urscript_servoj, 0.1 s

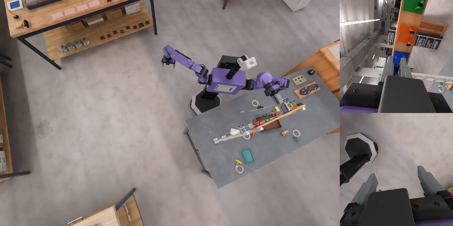R joints 159 7 -112 76 155 132 24, 78 -614 451, 0 0 -100, 0 -100 0, 94. L joints 160 38 88 97 -68 -138 24, 411 239 679, 84 54 -6, -5 -3 -100, 16. Torso joints 644. Base. Camera 865 -478 1635, -26 -4 -96, -15 99 -1
servoj([2.7694, 0.1169, -1.9576, 1.3325, 2.6978, 2.3068, 0.4163]) # right
rq_move(0) # right
servoj([2.7958, 0.6623, 1.5288, 1.6961, -1.1817, -2.4078, 0.4231]) # left
rq_move(210) # left
set_torso([0.644])
set_base([0.000, 0.000, 0.0000])

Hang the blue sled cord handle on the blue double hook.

servoj([2.7700, 0.1171, -1.9577, 1.3326, 2.6969, 2.3071, 0.4157]) # right
servoj([2.7819, 0.6454, 1.5342, 1.6859, -1.1963, -2.4007, 0.4249]) # left
rq_move(254) # left
set_base([0.000, 0.000, -0.0002])
